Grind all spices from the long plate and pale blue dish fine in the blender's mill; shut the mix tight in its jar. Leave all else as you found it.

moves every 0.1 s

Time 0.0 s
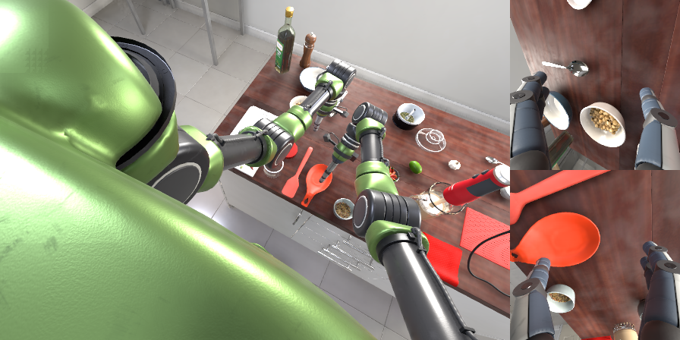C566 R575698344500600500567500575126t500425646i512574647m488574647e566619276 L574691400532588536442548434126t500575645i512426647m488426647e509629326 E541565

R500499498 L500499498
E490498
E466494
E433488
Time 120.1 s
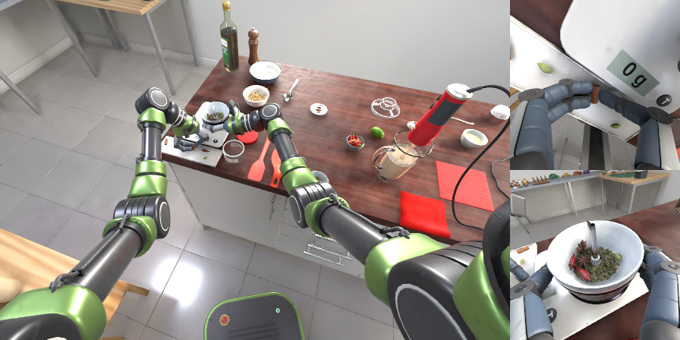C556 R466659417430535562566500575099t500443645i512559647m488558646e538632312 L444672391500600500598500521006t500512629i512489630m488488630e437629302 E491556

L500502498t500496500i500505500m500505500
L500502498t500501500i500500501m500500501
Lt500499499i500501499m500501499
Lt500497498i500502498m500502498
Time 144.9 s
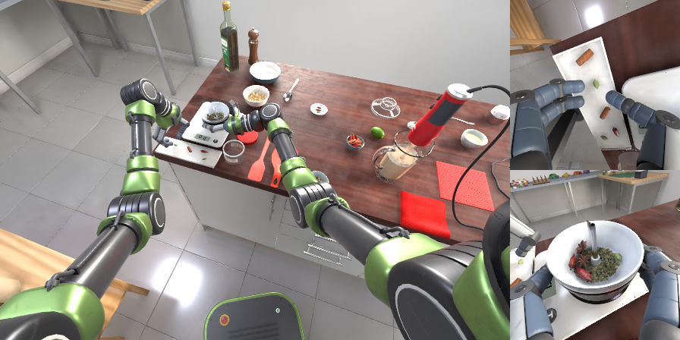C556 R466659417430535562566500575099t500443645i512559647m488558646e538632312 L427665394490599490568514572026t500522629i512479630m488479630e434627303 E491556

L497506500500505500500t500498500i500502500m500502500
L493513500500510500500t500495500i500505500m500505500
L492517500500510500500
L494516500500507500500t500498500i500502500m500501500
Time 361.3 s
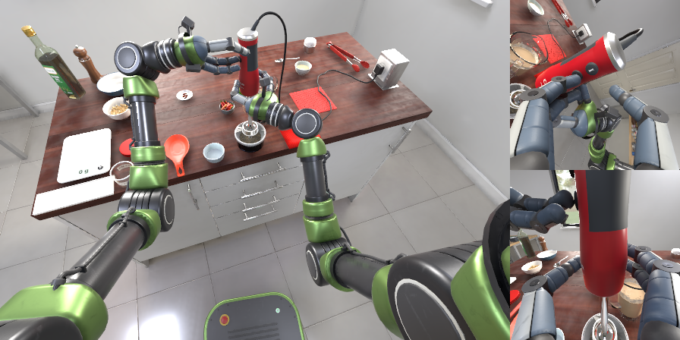C556 R490608399457499590590497543050t500476643i512544647m488543647e544654285 L486585390588532536546422457040t500529646i512472646m488472647e435629306 E491556

hold
hold
hold
hold
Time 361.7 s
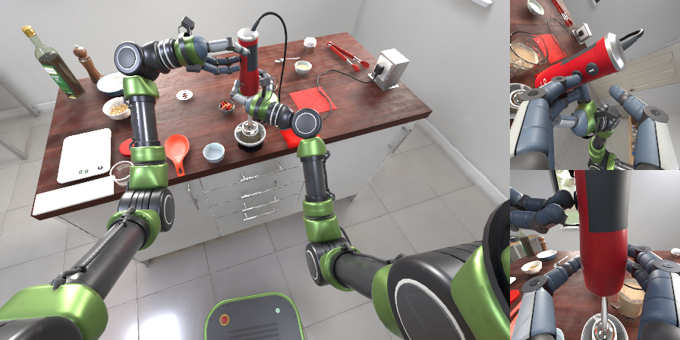C556 R490608399457499590590497543050t500476643i512544647m488543647e544654285 L486585390588532536546422457040t500529646i512472646m488472647e435629306 E491556

Li500500502
hold
hold
hold
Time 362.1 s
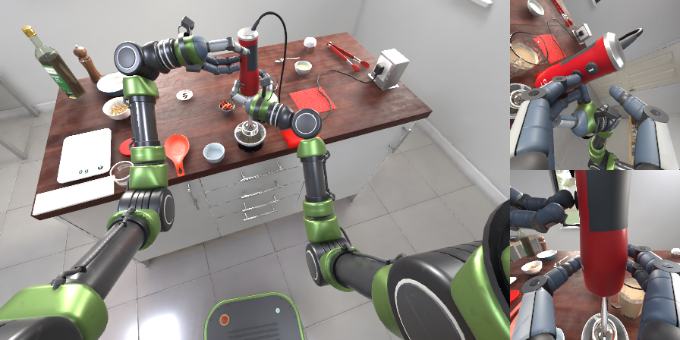C556 R490608399457499590590497543050t500476643i512544647m488543647e544654285 L486585390588532536546422457040t500529646i512472647m488472647e435629306 E491556

Li500500501
hold
hold
hold
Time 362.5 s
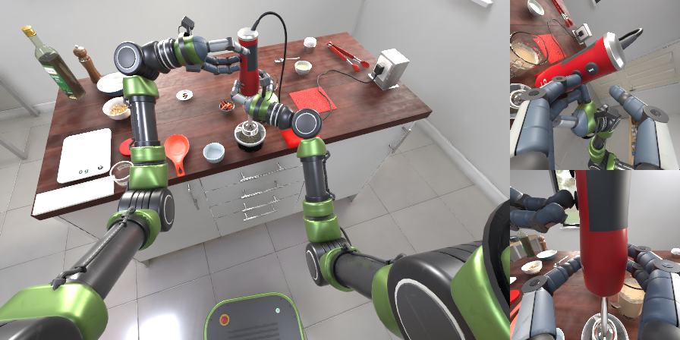C556 R490608399457499590590497543050t500476643i512544647m488543647e544654285 L486585390588532536546422457040t500529646i512472647m488472647e435629306 E491556

hold
hold
hold
Li500500501
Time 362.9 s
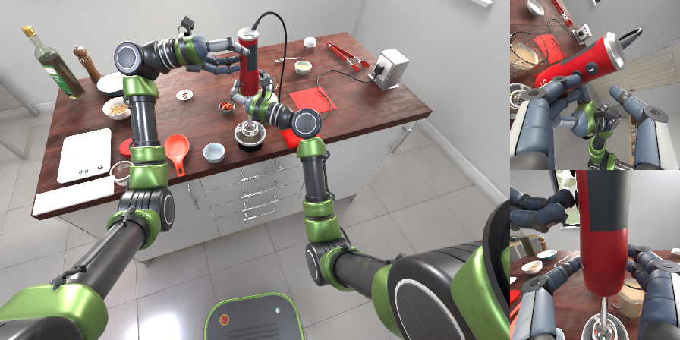C556 R490608399457499590590497543050t500476643i512544647m488543647e544654285 L486585390588532536546422457040t500529646i512472647m488472647e435629306 E491556

hold
hold
hold
hold
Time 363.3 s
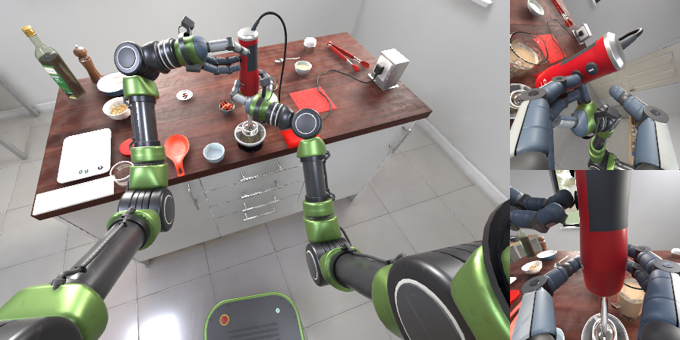C556 R490608399457499590590497543050t500476643i512544647m488543647e544654285 L486585390588532536546422457040t500529646i512472647m488472647e435629306 E491556

hold
hold
hold
hold
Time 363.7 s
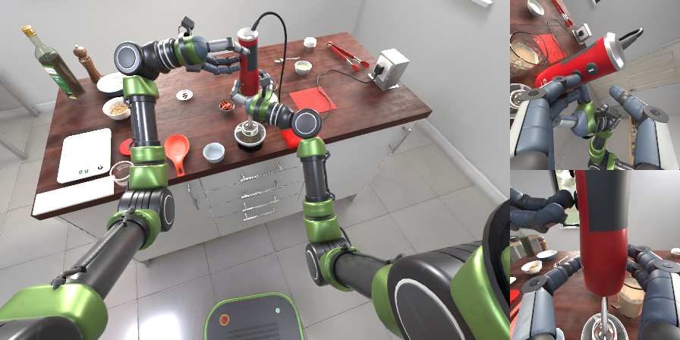C556 R490608399457499590590497543050t500476643i512544647m488543647e544654285 L486585390588532536546422457040t500529646i512472647m488472647e435629306 E491556

hold
Li500499500
hold
hold
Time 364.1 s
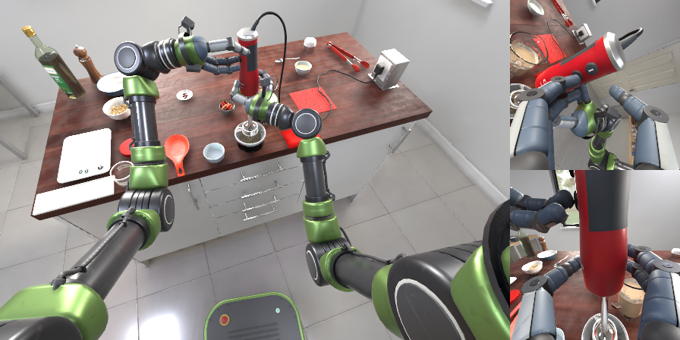C556 R490608399457499590590497543050t500476643i512544647m488543647e544654285 L486585390588532536546422457040t500529646i512471646m488472647e435629306 E491556

Li500500501
hold
Li500501502
hold
